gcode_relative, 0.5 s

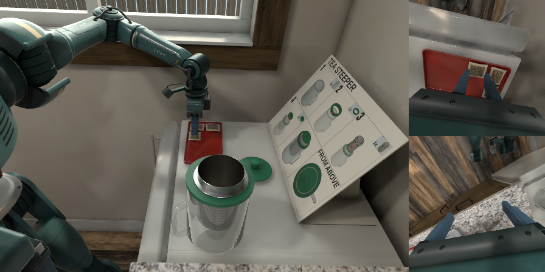R 370 -190 250, 0 0 -100, 0 100 0, 110. L 342 494 42, 0 -1 -100, -26 97 -1, 32. Base. Camera 570 -236 592, -21 77 -61, 96 29 4

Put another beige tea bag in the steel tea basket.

T2 G91 G1 X0.7 Y-0.3 Z-20.1 A-0.4 B-0.2 C0.0 S0.1
